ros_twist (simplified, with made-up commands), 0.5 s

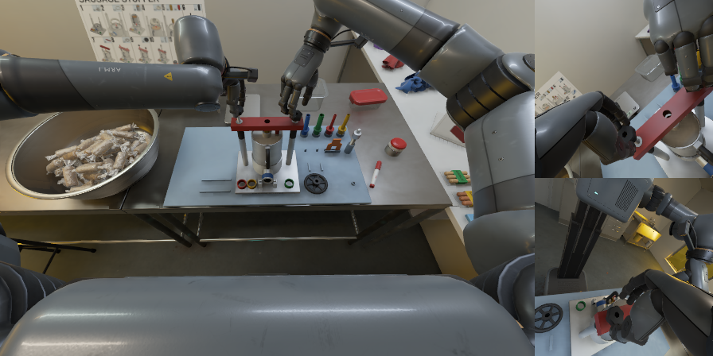R 569 -90 302, 0 0 -100, -71 70 0, 47, tips 17 15 124, 26 79 125, 6 78 124, -13 40 67. L 572 81 299, -1 0 -100, -99 13 0, 27, tips 17 -23 123, 25 -66 125, 6 -67 124, -14 -42 56. Base. Head 0 58. Camera 118 -1 653, 52 0 -85, -1 -100 0

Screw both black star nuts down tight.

right_twist: {linear: {x: 0.000, y: 0.000, z: 0.000}, angular: {x: 0.00, y: 0.00, z: 0.00}}
right_gripper: {position: 0.047}
right_thumb: {thumb_x: 0.000, thumb_y: 0.000, thumb_z: 0.000}
right_index: {index_x: 0.000, index_y: 0.000, index_z: 0.000}
right_middle: {middle_x: 0.000, middle_y: 0.000, middle_z: 0.000}
right_ring: {ring_x: 0.000, ring_y: 0.000, ring_z: 0.000}
left_twist: {linear: {x: 0.003, y: 0.000, z: -0.012}, angular: {x: 0.00, y: 0.00, z: 0.00}}
left_gripper: {position: 0.012}
left_thumb: {thumb_x: 0.000, thumb_y: 0.000, thumb_z: 0.000}
left_index: {index_x: 0.000, index_y: 0.000, index_z: 0.000}
left_middle: {middle_x: 0.000, middle_y: 0.000, middle_z: 0.000}
left_ring: {ring_x: 0.000, ring_y: 0.000, ring_z: 0.000}
cmd_vel: {linear: {x: 0.000, y: 0.000}, angular: {z: 0.000}}
head: {pan: 0.00, tilt: 0.00}
